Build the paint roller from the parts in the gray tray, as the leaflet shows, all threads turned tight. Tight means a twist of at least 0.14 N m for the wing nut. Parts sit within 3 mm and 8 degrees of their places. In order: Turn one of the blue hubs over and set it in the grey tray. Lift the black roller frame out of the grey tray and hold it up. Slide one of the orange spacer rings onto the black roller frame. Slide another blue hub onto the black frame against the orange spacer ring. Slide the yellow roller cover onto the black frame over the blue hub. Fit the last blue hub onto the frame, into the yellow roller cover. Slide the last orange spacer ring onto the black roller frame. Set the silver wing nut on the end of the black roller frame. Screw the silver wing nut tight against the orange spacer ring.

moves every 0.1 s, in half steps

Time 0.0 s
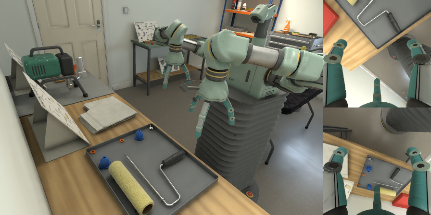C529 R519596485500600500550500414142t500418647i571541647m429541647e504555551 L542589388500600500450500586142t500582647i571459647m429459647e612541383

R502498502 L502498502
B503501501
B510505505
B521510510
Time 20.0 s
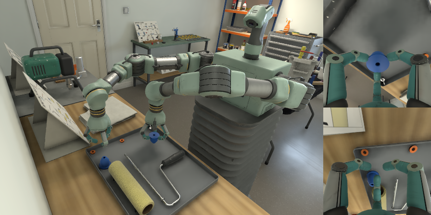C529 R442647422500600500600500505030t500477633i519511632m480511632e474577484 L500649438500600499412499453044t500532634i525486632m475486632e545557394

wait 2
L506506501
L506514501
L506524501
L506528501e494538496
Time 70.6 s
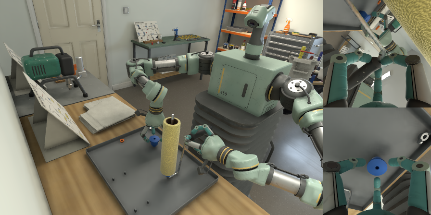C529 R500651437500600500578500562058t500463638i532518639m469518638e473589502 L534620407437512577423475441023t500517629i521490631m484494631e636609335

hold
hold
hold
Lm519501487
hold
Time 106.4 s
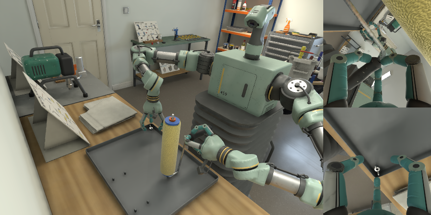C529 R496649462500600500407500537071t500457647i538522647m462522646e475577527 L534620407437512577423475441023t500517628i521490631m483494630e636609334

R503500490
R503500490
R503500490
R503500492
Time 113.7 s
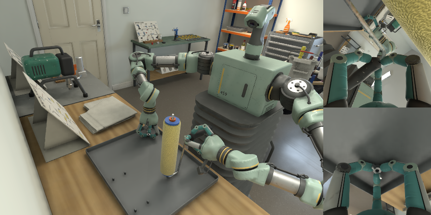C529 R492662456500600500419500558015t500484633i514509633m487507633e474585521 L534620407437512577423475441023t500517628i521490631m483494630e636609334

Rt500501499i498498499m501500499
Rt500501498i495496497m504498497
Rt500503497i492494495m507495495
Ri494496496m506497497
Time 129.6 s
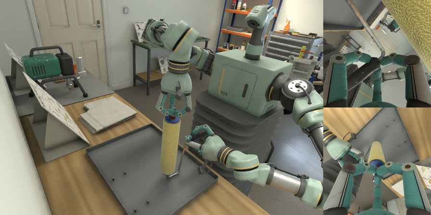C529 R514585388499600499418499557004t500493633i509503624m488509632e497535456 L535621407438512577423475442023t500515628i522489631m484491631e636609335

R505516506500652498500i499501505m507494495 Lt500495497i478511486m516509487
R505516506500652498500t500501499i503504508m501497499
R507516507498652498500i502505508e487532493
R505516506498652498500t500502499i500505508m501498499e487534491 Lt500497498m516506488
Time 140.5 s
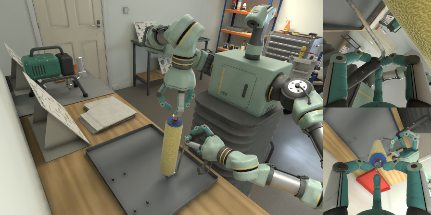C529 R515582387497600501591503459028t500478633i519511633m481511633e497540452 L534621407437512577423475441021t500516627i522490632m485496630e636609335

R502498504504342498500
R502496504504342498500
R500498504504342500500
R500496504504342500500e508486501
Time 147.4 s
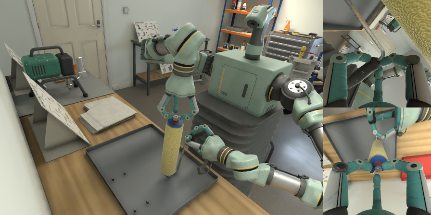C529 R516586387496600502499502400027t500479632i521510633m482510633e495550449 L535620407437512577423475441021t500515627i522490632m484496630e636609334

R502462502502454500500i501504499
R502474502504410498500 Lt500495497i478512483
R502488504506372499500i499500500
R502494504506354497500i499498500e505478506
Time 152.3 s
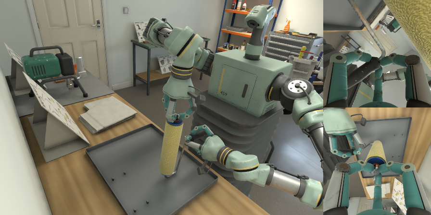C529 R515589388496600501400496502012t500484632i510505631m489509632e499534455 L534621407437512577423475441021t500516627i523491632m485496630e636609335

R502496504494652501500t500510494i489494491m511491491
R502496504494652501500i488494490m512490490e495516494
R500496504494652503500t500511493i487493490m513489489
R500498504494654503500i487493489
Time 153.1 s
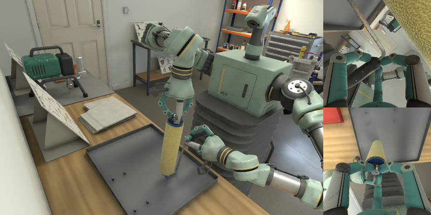C529 R516589388497600501504499600012t500484632i510505631m489509632e497538454 L534620406437512577423475441021t500516627i522490632m485496630e636609335

R500496504494652503500
R500494502494654503500
R500494504494654503500i484491486m516487485e495522490
R500494502494652503500
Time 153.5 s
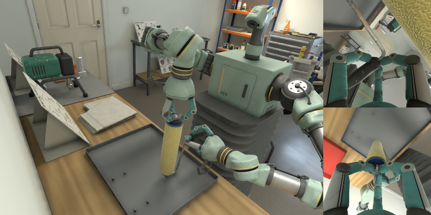C529 R516589388496600501568501574012t500484632i510506631m489509632e496541453 L534620406437512577423475441021t500516627i522491632m485496630e636609334

R500494502494652501500
R500494502494652501500
R500494502494654501500
R500494502494648503500
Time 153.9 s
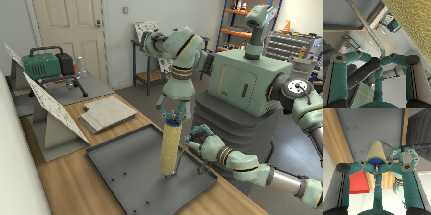C529 R516589388497600501600503493012t500484632i510506632m489510632e495545452 L534620406437512577423475441021t500516627i522491632m485496630e636609335

R500498502496624502500
R500502502496600502500m515486485e497528488
R500502502496602502500
R500502504496620502500
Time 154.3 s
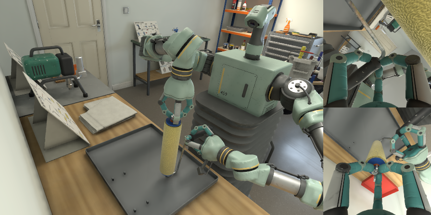C529 R515589388497600501579503439012t500484632i510505631m489509632e494548451 L534620407437512577423475441021t500516627i522490632m484496630e636609335

R500500504496640502500
R500500504496642502500
R500500502496608502500
R500500502498566502500
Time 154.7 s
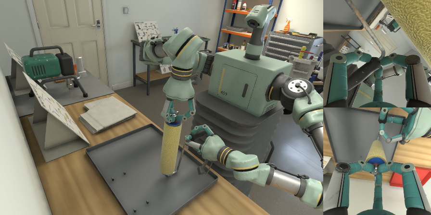C529 R515589388496600501524502403012t500484632i510505631m490510632e494552450 L535620407438512577423475442021t500516627i522490632m485496630e636609335

Ri483493487m514485486
hold
hold
hold
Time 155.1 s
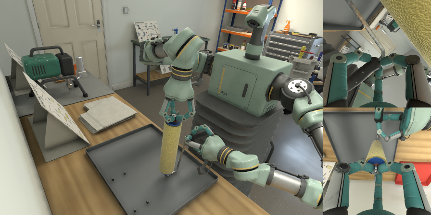C529 R515589388496600502516502401012t500484632i511505631m490510632e494552449 L535620407438512577423475441021t500516627i522490632m485496630e636609335

R502500502498516500500
R502500502498528500500m513484486
R502500502498530500500
R502500504498522500500
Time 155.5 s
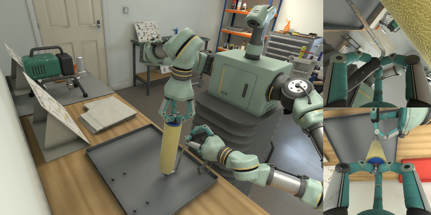C529 R515589388496600501504502400012t500484632i511504632m490510632e494553449 L535621407438512577423475441021t500516627i522490632m485496630e636609335

hold
R502500504
Ri483494486m512483485
hold
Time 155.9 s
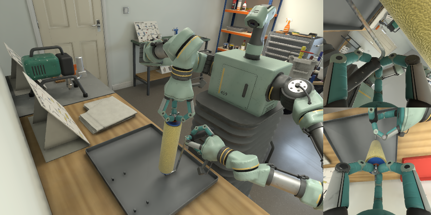C529 R515589388496600501501501400012t500484632i511504632m490510632e494553449 L535621407438512577423475441021t500516627i522490632m485496630e636609335

hold
R502500504500516500500
R502500504498530500500
R502502504498532500500
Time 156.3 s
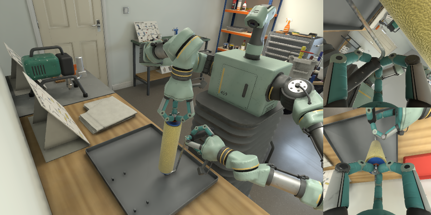C529 R515589388496600501493501400012t500484632i510504631m490510632e494554449 L535621407438512577423475441021t500516627i522490632m485496630e636609335

R502502502498524500500i482495486m511482485 Lm515500492
hold
hold
R502500504
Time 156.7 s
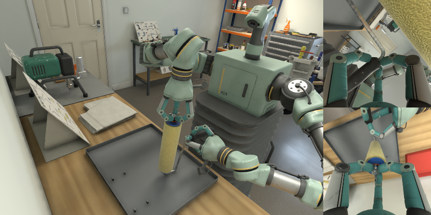C529 R515590388496600501486501401012t500483632i510504631m490510632e494554449 L535621407438512577423475442021t500516627i522490632m485496630e636609335

R502500504
Ri483496487m511481485
Lt500494496
R502500504500498498500
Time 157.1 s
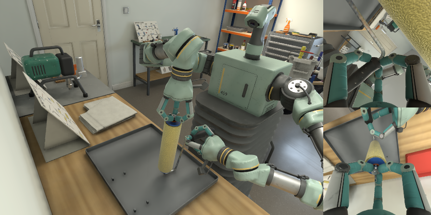C529 R515590388496600501485501401012t500483632i510505631m490510632e494554449 L535621407438512577423475442021t500515627i522490632m485496630e636609335

R502500504500472498500
R502500504502448498500t500511493i487496491m511486489
R502500504502448498500t500504498i495499497m503495497
R502500504500464500500t500499500i501500500m501501500
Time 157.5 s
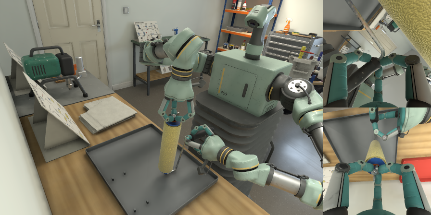C529 R515590388496600502506502400012t500483632i509506631m488509632e494553449 L535620407438512577423475442021t500515627i522490632m485496630e636609335

R502500504500482500500t500497500i503500500m500502500
Rt500496500i504500500m499503500
Rt500496500i504501500m497502500
Rt500496500i507504501m494502500
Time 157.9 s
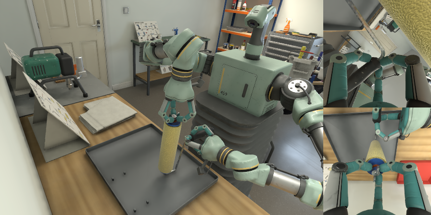C529 R515590388496600501511502401020t500479632i513507631m487512632e494553449 L534621407437512577423475441021t500515627i522490632m485496630e636609335

Rt500499501i506504501m494500501
hold
Ri502502500
R500496504m499499500
R500488504i501501500
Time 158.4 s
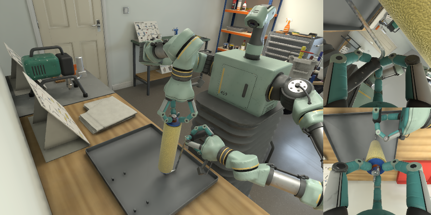C529 R515590388496600501511502401027t500478633i518510632m482512633e494553449 L535621407437512577423475441021t500515627i522490632m485496630e636609335

R500474504
R497456510500498500500
R495442516500496500500
R495450516 Le500512504
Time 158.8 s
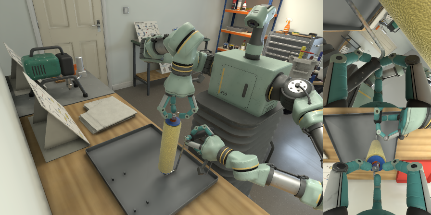C529 R515586388496600501512502401028t500478633i519511632m481511633e494549450 L535621407438512577423475441021t500515627i522490632m485496630e636609335

Rm499500500 Le503528510
Le505540516
Le504548522
Le504552524
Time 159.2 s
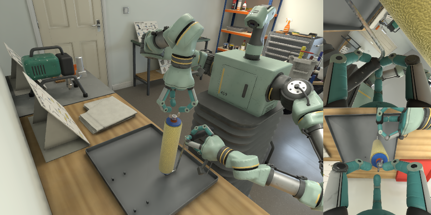C529 R515581390496600501513502401028t500478633i519511632m481511633e495546451 L535621407438512577423475441021t500515627i522490632m485496630e637614336

R492490517500494500500 Le502546522
R476476546500484498500 L497496506498498500500
R457462581500474498500 L493496513494496496500
R440458611500464498500 L484496525487492489500
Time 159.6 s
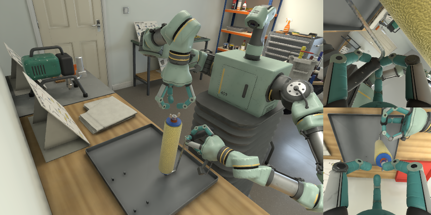C529 R512579394497600501519502402028t500478633i519511632m481511633e492544456 L534621407437513577423475441021t500515627i522490632m485496630e637619339

R435460621500462498500 L475498536481488484500
R440468615500464498500 L471498540477484482500
R449472600500468498500 L471496540477484482500
R454476592500470500500 L471496540477484482500e425458488
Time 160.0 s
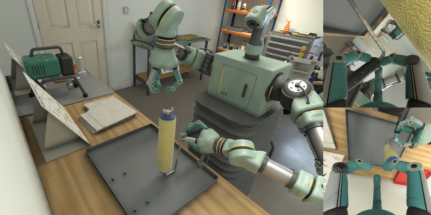C529 R503574411497600500537501407028t500478633i519511632m481511633e485540473 L530621412434526570425475439021t500515627i523490632m485495630e629608334

R449482602502466500500 L462500543476480478500e405486504
R442488617502462498500 L452502546472476474500e380498518
R434498635502456498500 L442506547469472469500e357494526
R432508643500454498500 L434508547467470467500e340478535
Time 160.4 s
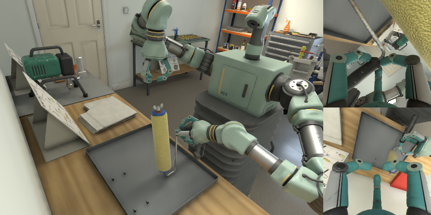C529 R494572427498600500554502416028t500478633i519511632m481511633e481539491 L524623418432544559428476435021t500515627i523490632m485495630e613607335

R431514647500454498500 L432512542467470467500e336460542
R433518647500454498500 L432518538467470465500e337444550
R433518645502454498500 L435524533467472465500e347432557
R435518645502454498500 L435528529467474463500
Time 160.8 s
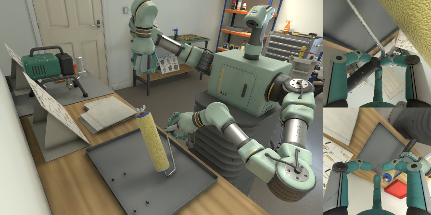C529 R483575449499600499573501432028t500478633i519511632m481511633e479542515 L513627424435565539434477429021t500515627i522490632m485496630e588600343

R436518643502452498500 L438532525469476461500
R438518641502454498500 L438536519469476459500i477511484
R441516631500456500500 L441542515472478457500
R450514616500462500500 L443546509472478457500
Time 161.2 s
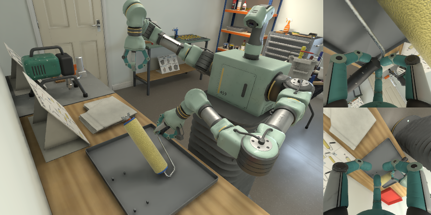C529 R473578471500600500587500451028t500478633i519511632m481511633e483545536 L503634427447582520438479424021t500515628i522490632m485496630e569590354

R463508585500472500500 L449548508472482457500
R477504554502482500500 L453550506472486455500
R490500527502490500500 L461550507472490455500
L467552505472492455500
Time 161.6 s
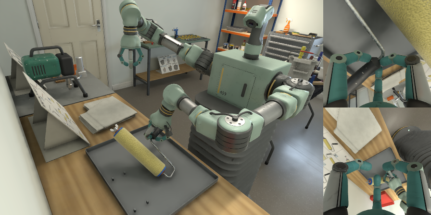C529 R468579482500600500593500462028t500478633i519511632m481511633e486547544 L496643428467594503440482422021t500516628i522490632m485496631e556584368

L477548506472494457500t500494495
L483542507473496462500
L490534505477498468500
L494530503480498472500
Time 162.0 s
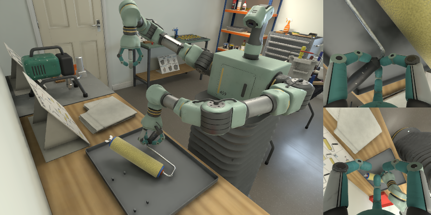C529 R468579483500600500593500463028t500478633i519511632m481511633e487547545 L493650428486599491439484423021t500516628i522490632m485496631e547582384

L498528500482500476500
L500526498484500479500
L500524498484500479500
L502522500486500481500
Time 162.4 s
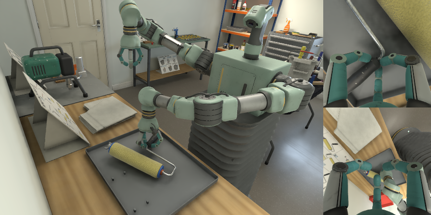C529 R468579483500600500593500463028t500478633i519511632m481511633e487547545 L492655428500598482437486424021t500516628i522490632m485496631e544582394

L502518500487500483500e485520563
L504514500489500487500e492526547
hold
hold
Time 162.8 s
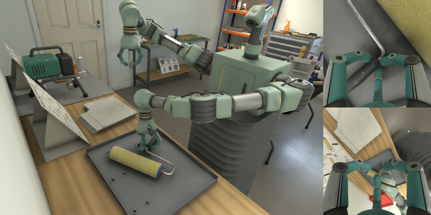C529 R468579483500600500593500463028t500478633i519511632m481511633e487547545 L492659428509596475435487425021t500515628i522490632m485496631e542585401

hold
hold
hold
hold
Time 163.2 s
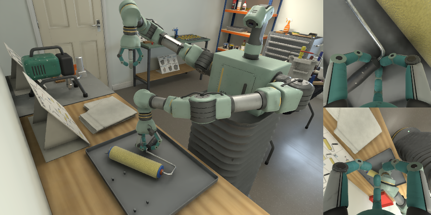C529 R468579483500600500593500463028t500478633i519511632m481511633e487547545 L493659428510596474435486425021t500515628i522490632m485496631e542585402

hold
R506496499 L504496498
R506496497
hold
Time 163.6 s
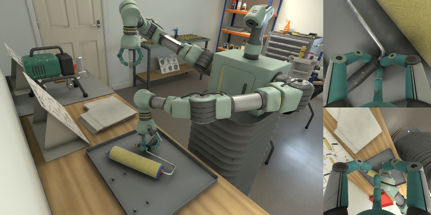C529 R468579483500600500593500463028t500478633i519511632m481511633e487547545 L493659428510596474435486425021t500515628i522490632m485496630e542586402

hold
L504496498
hold
hold
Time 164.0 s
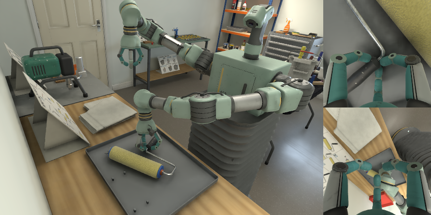C529 R468579482500600500593500463028t500478633i519511632m481511633e486547544 L493659428510596474435486425021t500515628i522490632m485496630e542586401

hold
L504498500t500496498i485507492m508502496
Lt500499499i497502499m502500499
Lt500501500i501500500m499499500
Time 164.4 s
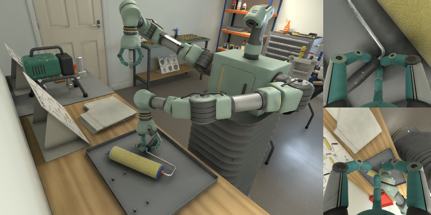C529 R468579482500600500593500463028t500478633i519511632m481511633e486547544 L493659427510596474435486425022t500516628i523490633m485496630e542586401

Lt500503499i501499499m498498500
Lt500504500i502498499m497498500
Lt500507502i504497499m493494500
Lt500511503i508494505m489490501
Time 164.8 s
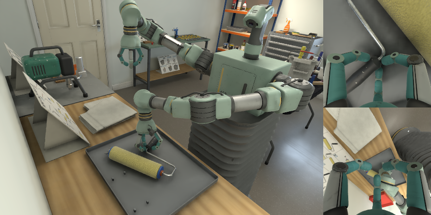C529 R468579482500600500593500463028t500478633i519511632m481511633e486547544 L493659428510596474435486425031t500521628i526488632m481493631e542586402

Lt500510504i504496503m492491502
Li500498499
Lt500503501
L504492498
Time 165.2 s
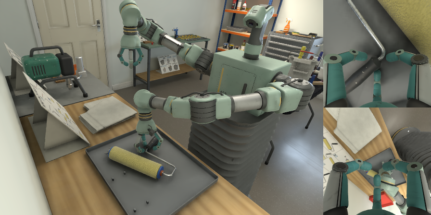C529 R468579482500600500593500463028t500478633i519511632m481511633e486547544 L493659428510596474435486425047t500531632i529484634m473485632e542586402

L504480498t500501500
L506462499
L510438497
L521416490
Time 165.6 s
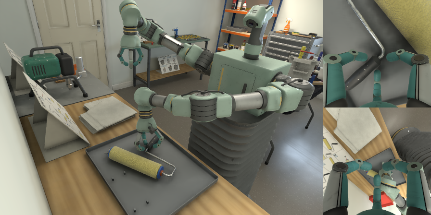C529 R468579482500600500593500463028t500478633i519511632m481511633e486547544 L493655427510596474435486425047t500532632i528484632m473485632e542583401

L544402480
L567396468
L590398455
L605400447
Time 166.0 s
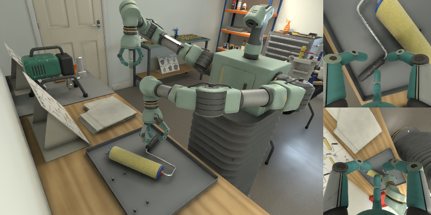C529 R468579482500600500593500463028t500478633i519511632m481511633e486547544 L501641424509596474435486425048t500532632i528484632m473485632e545571390

L609404445
L603414449500498498500
L584432461
L561452473
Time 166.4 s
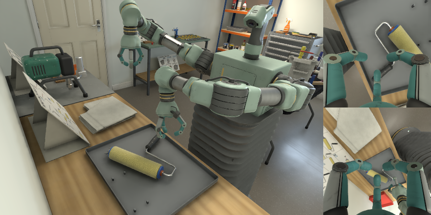C529 R468579482500600500593500463028t500478633i519511632m481511633e486547544 L516627416509596474436486425048t500532632i528484632m473485632e553561375

L535472485
hold
hold
hold
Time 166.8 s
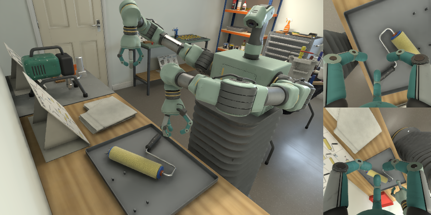C529 R468579482500600500593500463028t500478633i519511632m481511633e486547545 L520624414510596474436486424048t500532632i528484632m473485632e555559373

hold
hold
hold
hold
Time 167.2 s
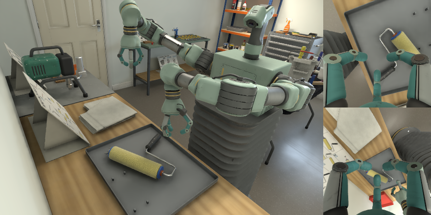C529 R468579482500600500593500463028t500478633i519511632m481511633e486547544 L520624414510596474436487424048t500532632i528484632m473485632e555559373

hold
hold
hold
hold
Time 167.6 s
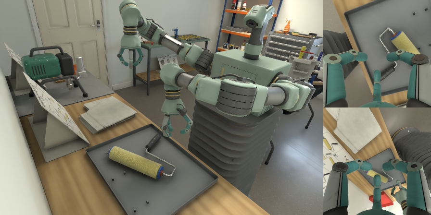C529 R468579482500600500593500463028t500478633i519511632m481511633e486547544 L520624414510596474436487424048t500532632i528484632m473485632e555559373

done
